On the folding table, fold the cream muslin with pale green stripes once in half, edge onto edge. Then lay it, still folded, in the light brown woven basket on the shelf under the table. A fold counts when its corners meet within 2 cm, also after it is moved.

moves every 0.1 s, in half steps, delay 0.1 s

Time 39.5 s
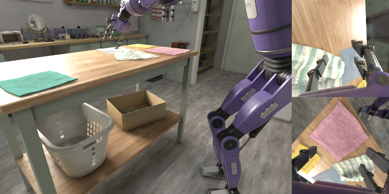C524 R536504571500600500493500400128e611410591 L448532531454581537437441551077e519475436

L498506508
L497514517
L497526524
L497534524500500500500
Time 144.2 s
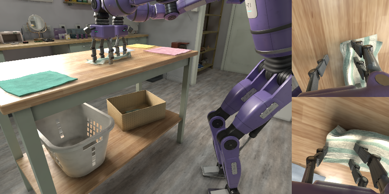C524 R459548520500600501443501418078e537487550 L446547471496600502417496556075e517474422

L501502487
L502502485
L503502488
L503500488
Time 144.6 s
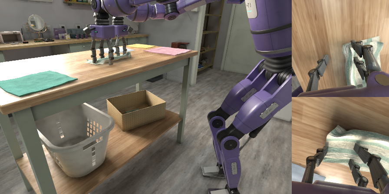C524 R459548520500600501443500418078e537487550 L447547468496600502417496556075e517475418

L501500491
L499502495
hold
hold
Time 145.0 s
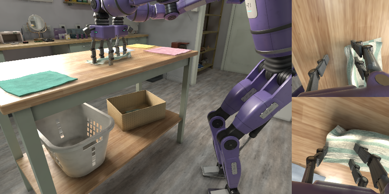C524 R459548520500600501443500418078e537487550 L447547467496600502417496556075e517475417

L500500500
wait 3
R501508498498500499500
R501510498
hold
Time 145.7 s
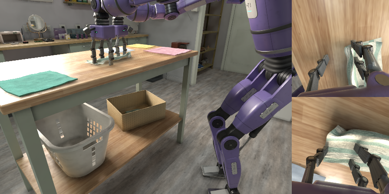C524 R459548520500600500443500418078e537487550 L447547467496600502417496556075e517475417

R499510497498500499495
R499512497
R499512497500500500490
R499512497
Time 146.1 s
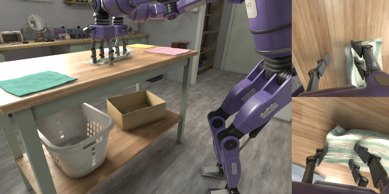C524 R459548520500600500443500418070e537487550 L447547467496600502417496556075e517475417

R501514498498500499494
R499514497
R499514497500500500496
R498514496
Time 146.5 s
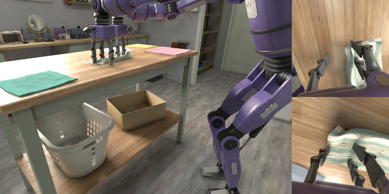C524 R458548519500600500443500418062e537487549 L447547467496600502417496556075e517475417

R498514496498500499495
R498512496
R498514496500500500496
R499512495
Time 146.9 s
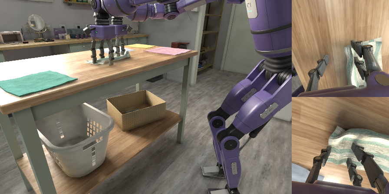C524 R458548518500600500443500418054e536486549 L447547467496600502417496556075e517475417

R499512495
R498512496498500499500
R497512494
hold
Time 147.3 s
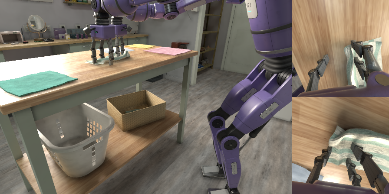C524 R457548518500600500443500418054e536486548 L447547467496600502417496556075e517475417

hold
hold
R499512497498500499496
hold
R498512496500500500491
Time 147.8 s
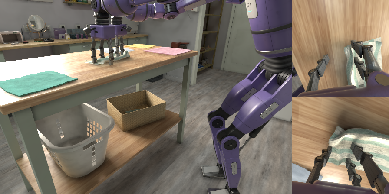C524 R457548518500600500443500418054e536486547 L447547467496600502417496556075e517475417

R499512495
R499512497498500499494
R499512497
R498512496500500500496
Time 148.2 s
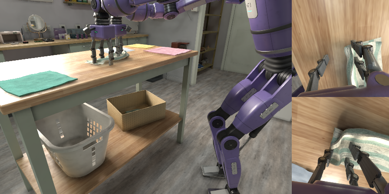C524 R457547517500600500443500418042e535486547 L447547467496600502417496556075e517475417

hold
R498512496498500499495
R497512494
R498512496501500498496
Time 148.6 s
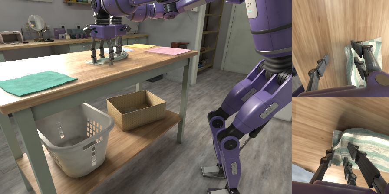C524 R456547516500600500443500418034e535486546 L447547467496600502417496556075e517475417

R498510496
R498510496498500499496
R498510496
R498510496500500500496
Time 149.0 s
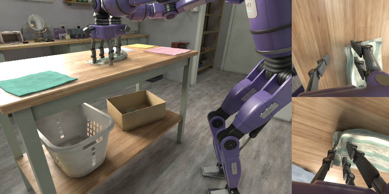C524 R456547515500600500443500418026e535486545 L447547467496600502417496556075e517475417

R497510494
R497510494498500499496 L498502499
R497510494498500499500
R499510495500500500495
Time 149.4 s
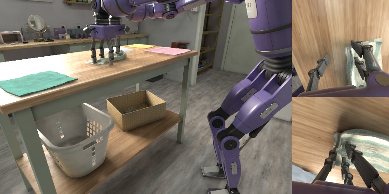C524 R455548515500600500443500418019e534486544 L447547467496600502417496556075e517475416

R499510495
R496510495498500499493
R497510494498500499493
R495508492
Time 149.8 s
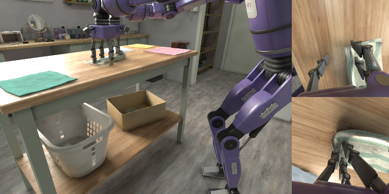C524 R454548514500600500443500418005e534486543 L447547467496600502417496556075e517475416

R495508492500500500495
R495510492
R497510494
hold
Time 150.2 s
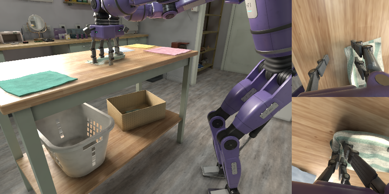C524 R454548512500600500443500418005e533485541 L447547467496600502417496556075e517475416

R498510496
R499510497
hold
hold
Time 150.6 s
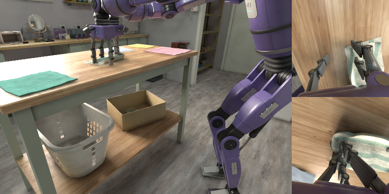C524 R453548512500600500443500418002e533485541 L447547467496600502417496556075e517475416

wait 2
L497490501
L497476501
L496456500
L498444492
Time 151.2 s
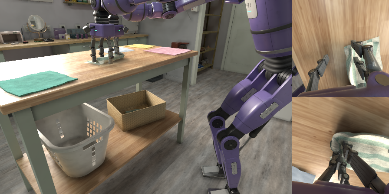C524 R453548512500600500443500418002e533485541 L447543467496600502417496556075e517472415

R499504497497500501500 L504444465
R498494496494500503500 L512452433
R497476494490500506500 L520460412
R496456491485500510500 L526464404
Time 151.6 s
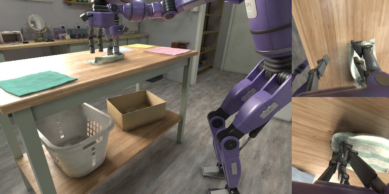C524 R453547512498600497443496418001e534485543 L448531457496600502417495556075e517468399

R493440489480500514500 L532468403502500501500
R491432483475500518500 L536472403503498502500
R491432476473502519500 L543478404504498505500
R492434470472504520500 L546478406506498506500
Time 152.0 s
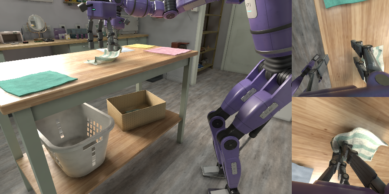C524 R451533508487597481444477420001e538486552 L456524435493600504417492555075e525465375

R494438464471504522500 L550480407506498506500
R493442461471504522500 L550480407505498508500
R496446456470504519500 L549480408505498508500
R495450453472506520500e520522517 L549480408506498506500
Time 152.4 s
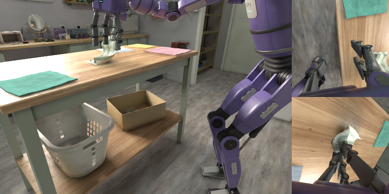C524 R450519500470587461448451430001e543490557 L467519415486599508417484553075e541460352

R500454444472506520500 L549480408506498506500
R506456439472506520500 L549478408505498508500
R511462430474506520500 L549478408507498509500
R516472426479504520500 L549480408507498509500
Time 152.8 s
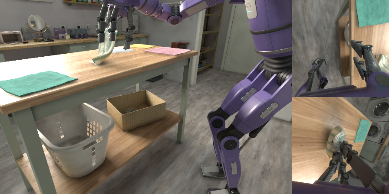C524 R450509487456572446454430445000e547497558 L478514395480597512418476551075e562450336

R522482423484504516500 L549480408505498508500
R527490423486506512500 L549478408505498508500
R527496423487504511500 L548478410505498508500
R529498424489504510500 L548478410505498508500
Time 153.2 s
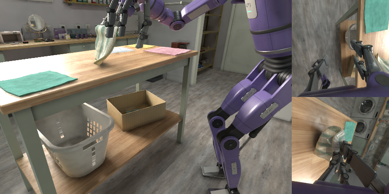C524 R456505470446559440461419456000e550505553 L489509374473595516419468549075e583432330

R529498424490504508500 L549478408507498509500
R530496422489504510500 L549478408507498509500e573424518
R530498422489504510500 L549478408505498508500
R530500422489504510500 L548478410505498508500
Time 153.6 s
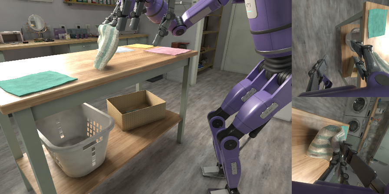C524 R462505453440550438466414463000e552513544 L500504354466592520420460546075e600414334

R529498424492504509500e510534452 L545482415505498508500
R530498425492504509500e510532448 L541484427503500506500
R529496424489506510500e516534442 L530488446502500504500
R530498422489506510500 L519492467
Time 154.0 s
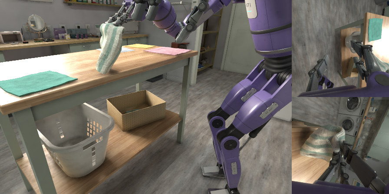C524 R469504436434542437471409470000e554521532 L509500336460589522423454544075e610410336

R529498424489504510500 L506498485500500500500
R530498425490504508500 L502500497
R530496425490504508500 L500500500500500500500
R530498425491504511500e527526435
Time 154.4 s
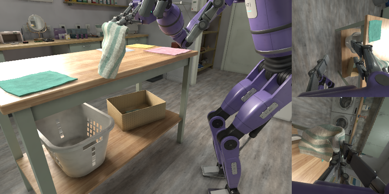C524 R475503419430532437476405478000e559528516 L511500333460589523423454543075e611410336

R528498426491504511500e529522436
R527498430490504508500e531518435
R524498440491504507500e530514446
R519498453494504506500
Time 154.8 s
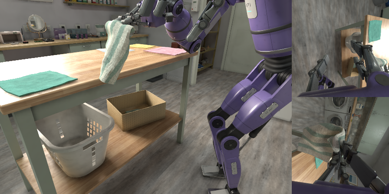C524 R481503403426523437482403486000e566532502 L511500333460589523423453543075e611410336

R514498469495502504500
R507500483498500503500
R502500492
hold
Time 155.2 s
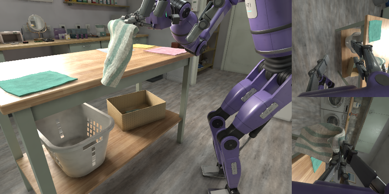C524 R484502397424519438485402488000e568533498 L511500333460589523423454543075e611410336

hold
hold
hold
hold
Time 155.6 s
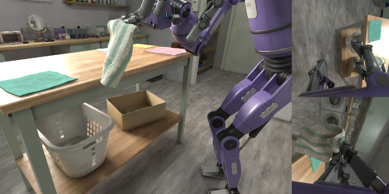C524 R484502396424519438485402488000e568533498 L511500333460589523423454543075e611410336

L501500503
hold
hold
hold
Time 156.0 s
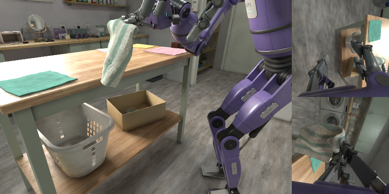C524 R484502396424519438485402488000e568533498 L511500334460589523423454543075e611410336

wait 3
R500502500
R500510500e503510499 L500508500e495502504
R500522500498500499500e501524498 L500520500e490506508
R500532500e499536497 L500530500501500498500e486512512
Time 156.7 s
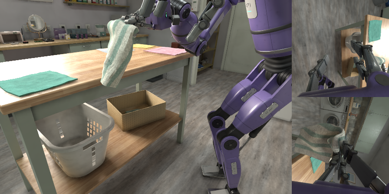C524 R484504396424519438485402488000e569535498 L511501334460589523423454543075e610410337

R500536500e498542496 L500536500e485518514
R500540500e500548496 L500542500e487524513
R502546501500500500500e503550495 L500548500e486528512
R502548501e504550498 L500548500e487528511
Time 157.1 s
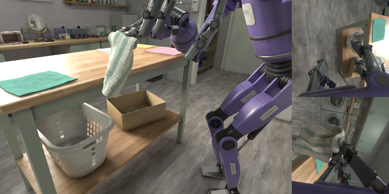C524 R484513396424519438484402488000e569546497 L511510334460589523422454543075e606415340

R500544500e502546497 L500544500e489530510
R498540499e499544497 L500540500e492530509
R500538500e499544497 L500538500e492530509
R500538500e499544497 L501538498e493530508
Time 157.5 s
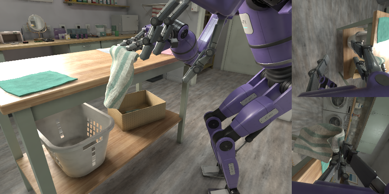C524 R484524396424520438484402488000e569556496 L511520334460589523422454543075e604422342

R500536500e499542497 L500538500e493530508
R500538500e501542498 L500540500e491532507
R500538500e501542498 L500538500e494532506
R500540500e501542498 L500540500e494532506
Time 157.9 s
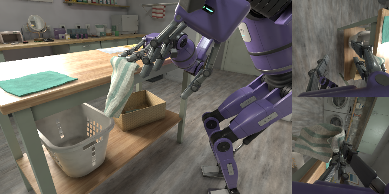C524 R484532396424520437484402488000e569565496 L511529333460589523422454543075e602429343

R500542500e501542498 L500542500e491532507
R500540500e501542498 L500540500e491532507
R500540500e501542498 L500540500e492532505
R500540500e501542498 L500540500e492532505
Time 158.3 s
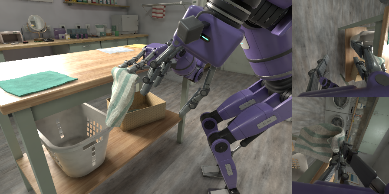C524 R484541396424520438484402488000e569575496 L511538333460589523422454543075e600436344

R500538500e498542499 L500538500e494532506
R500540500e500542500 L498540499e491532507
R500540500e501542498 L498540499e491532507
R498538499e499542497 L500538500e493532508
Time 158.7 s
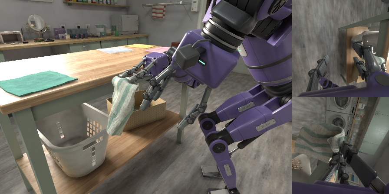C524 R484550396424520438484402488000e569584495 L511547333460589523422454543075e598444346

R498538499e499544497 L499540502e493532508
R499540502e499544497 L500540500e493534508
R499540502e498546499 L500540500e493534508
R500536500499500502500e497544498 L502538501e494532510
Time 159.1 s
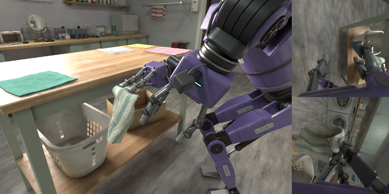C524 R484559397424520438484402488000e569594495 L511556333460589523422454543075e597451347

R501530498e493544496 L500532500e495530513
R500522500e491536495 L500520500499500502500e496524514
R500512500e496522495 L500512500e497512510
Re499506497 Le497502505
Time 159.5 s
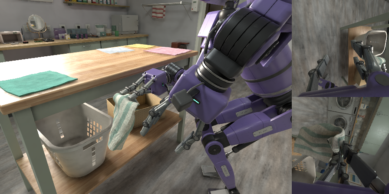C524 R483565397424519438485402489000e567602494 L511562334460589523423454543075e596456350

R503500499
L500502500
R500502500
hold
